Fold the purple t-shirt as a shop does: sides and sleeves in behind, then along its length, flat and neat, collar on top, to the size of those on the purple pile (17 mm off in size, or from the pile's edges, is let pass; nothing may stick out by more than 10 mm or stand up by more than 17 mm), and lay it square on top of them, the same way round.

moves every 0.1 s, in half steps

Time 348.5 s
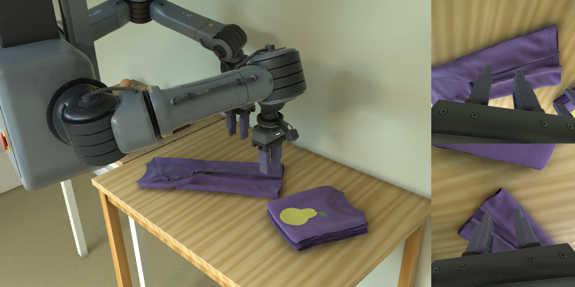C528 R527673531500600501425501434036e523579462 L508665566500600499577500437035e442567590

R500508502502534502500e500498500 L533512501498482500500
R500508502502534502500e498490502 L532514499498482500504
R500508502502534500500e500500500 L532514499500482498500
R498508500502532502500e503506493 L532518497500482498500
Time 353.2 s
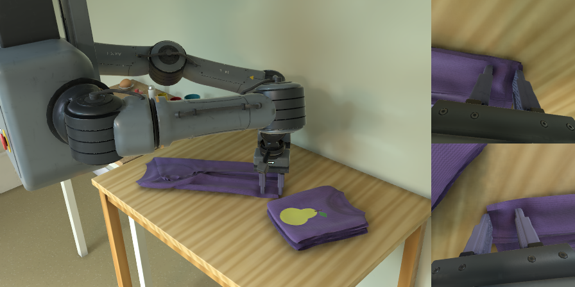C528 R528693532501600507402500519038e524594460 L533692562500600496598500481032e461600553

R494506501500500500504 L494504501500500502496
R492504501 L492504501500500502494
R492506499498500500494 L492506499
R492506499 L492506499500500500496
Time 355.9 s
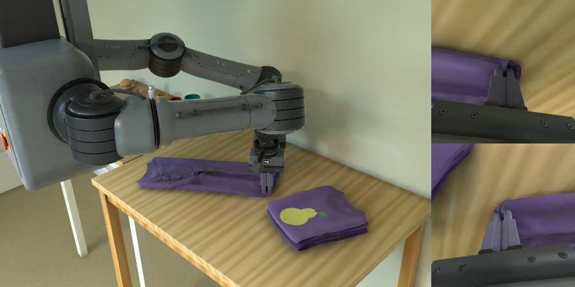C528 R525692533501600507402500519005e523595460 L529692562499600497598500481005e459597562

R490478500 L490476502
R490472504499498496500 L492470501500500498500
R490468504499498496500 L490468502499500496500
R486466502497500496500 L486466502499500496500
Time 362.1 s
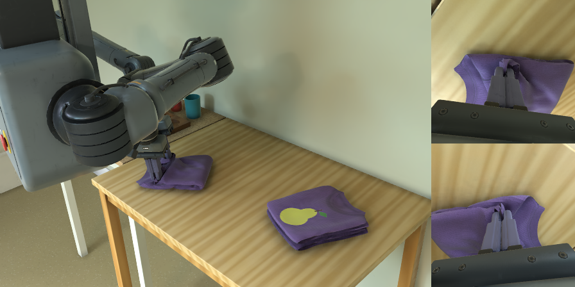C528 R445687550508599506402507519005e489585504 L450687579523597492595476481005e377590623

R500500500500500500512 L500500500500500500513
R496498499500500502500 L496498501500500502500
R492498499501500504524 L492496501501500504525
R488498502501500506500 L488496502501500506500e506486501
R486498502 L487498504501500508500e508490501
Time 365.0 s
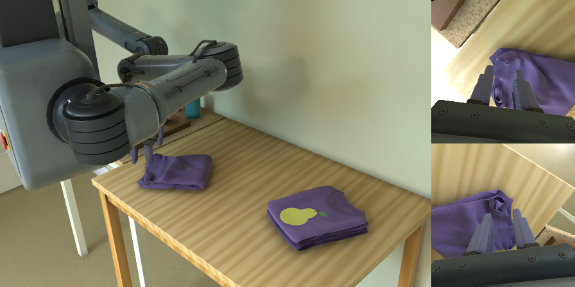C528 R436674551491599509402490519032e496586500 L441674580491599496598509481033e392577621

R535486494 L535486492499500504500e543478489
R543488493503500504500 L543488491499500504500e547488488
R547490492 L549490490499500504500e554482483
R553494491500500502503 L553494487499498504503e561472475
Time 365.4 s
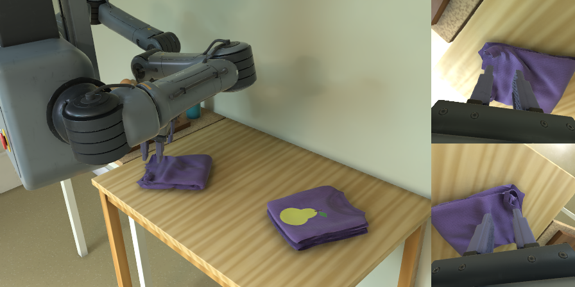C528 R445671550489599510403487519032e503585493 L450671578487599495597512481033e402573618

R554494493501500504500 L555494489499498504500e560476473
R554494493 L555494489499500504500
R551496491502500502500 L553496489
R547498492502500502500 L549498490498500502500
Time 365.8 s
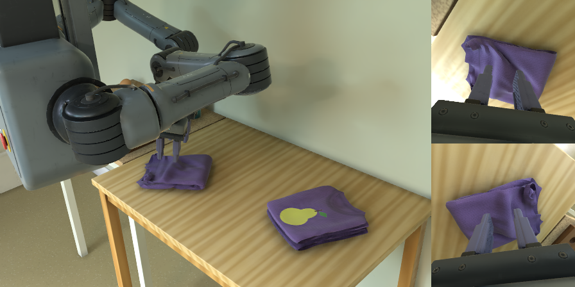C528 R456670548487599512403485519035e510584485 L462670576484599494597514481036e415570612

R546500494501500504500 L545500488499500504500
R542502495501500504500 L541500489501500504500
R539504493503502504500 L539502491501500504500
R537506494503502504500 L535506492501500504500
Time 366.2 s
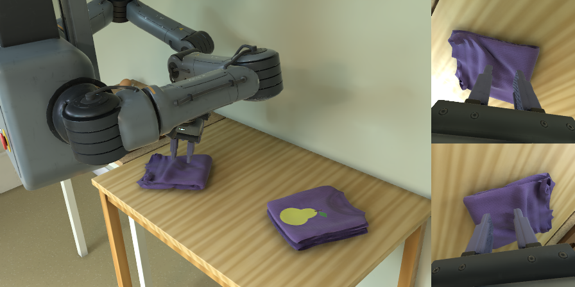C528 R466670546485598513403482519035e515584478 L471670574481598494597518481036e424570607

R537506494501500504500 L535508492501500504500
R536506496501500504500e516498475 L533508492
R534508496 L531508493498500502500
R534510494502500502500 L531508493499500504500
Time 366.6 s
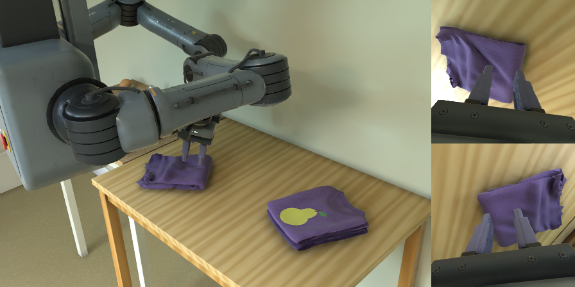C528 R474672545482597514404480519035e518585473 L479672572479597494596520481036e432572601

R532510495503500504500 L530508495501500504500
R530508495 L527510493500500502500
R516506497500500502500 L515506495
hold
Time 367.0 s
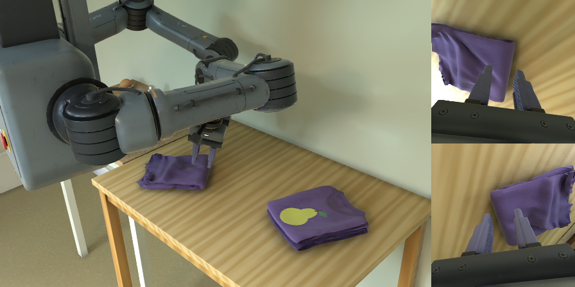C528 R479674544480597515404478519035e520586469 L484674570476597493596522481036e437574597

hold
hold
R500506502 L500506502
R500514502500498500500 L500514502500498500500
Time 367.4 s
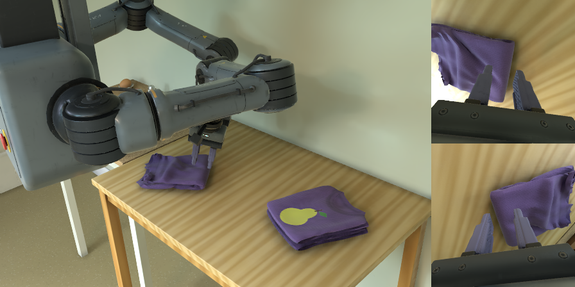C528 R479674544480597515404478519035e520587469 L484674571477597494596522481036e437574597

R502520502 L500520502
R502522502500498500500 L500524500500496500500
R502524502500496500500 L498526500
R503526504500496500500 L498528502500496500500
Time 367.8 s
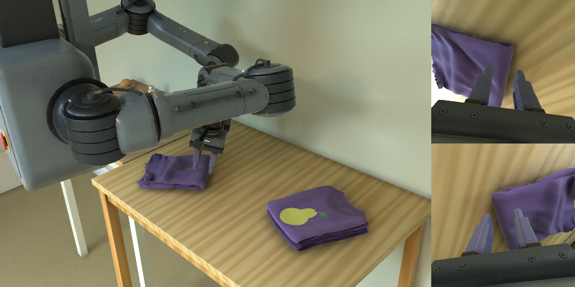C528 R480679545480597514404477516035e520589470 L484679571476597493596522483036e438577597

R503528504500496500500 L501528504502496500500
R500528502500496500500 L500528502502496500500e506512497
R500526500 L498526500e505510495
R500524500 L498524502500498500500
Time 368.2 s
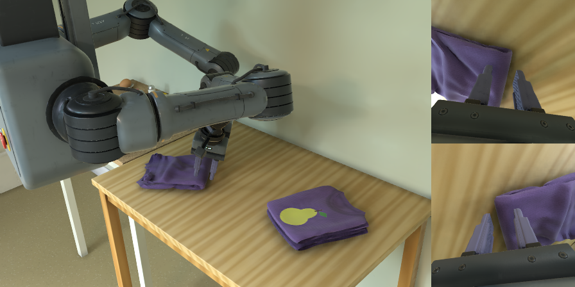C528 R480685545479597513404477514035e519592471 L484685571477597493597522486036e439580596

R500522500500498500500 L498522500
R500518500 L500520500
R498516500 L500518500
R498514500 L500514500
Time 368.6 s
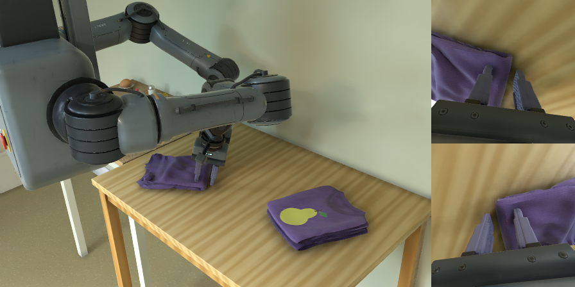C528 R480689545479597513404477513035e519595472 L484690571477597493597522487036e440583596

R498512500 L498510500
R500508500 L498508500
R500504500e499496504
hold
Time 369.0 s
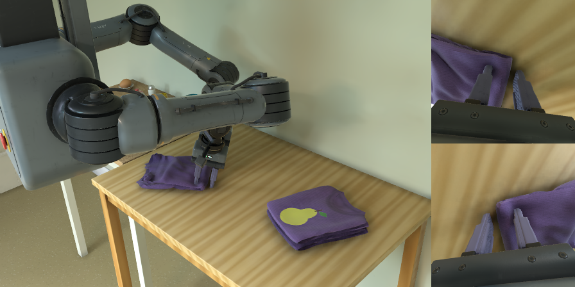C528 R480691545479597513404477513035e518596472 L483691571477597493597522487036e440585596

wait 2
R500502498500500500496 L500500500500500500496
R498502500 L498502500
R496504501500500500493 L496502501500500500493
R496502501
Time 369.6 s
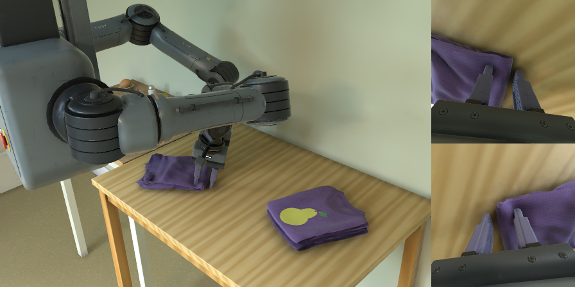C528 R479692545479597513404477513030e518596472 L483692572477597493597522487029e440585596

R496500501500500500495 L496500501500500500496
R496500501 L496502499
R496504501500500498494 L496502499500500500494
R494504501 L496502499
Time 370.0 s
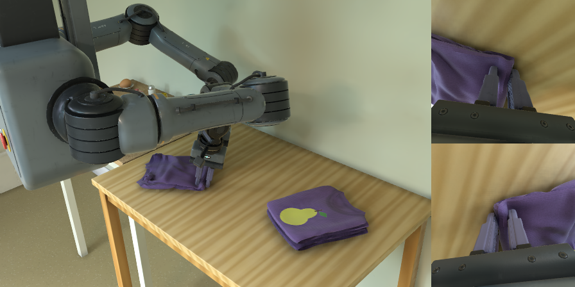C528 R478692546479597513403478513020e518596473 L482692572476597493597522487020e439585597

R494502499500500500497 L494502501500500500497
R494502499 L494504501
R494504499500500500493 L494504499500500500493
R494504499 L492504499
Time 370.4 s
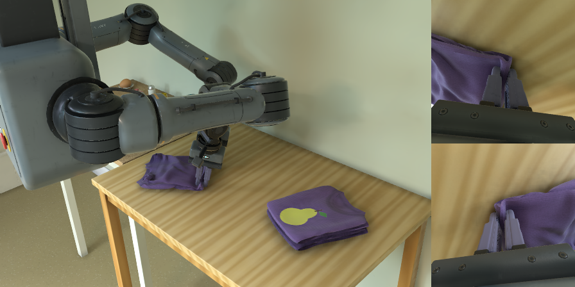C528 R478692546479597514403478513012e518596473 L482691572477597493597522487012e438584597

R492504499500500500495 L492504501500500500496
L492504501
L494504501500500500497
hold
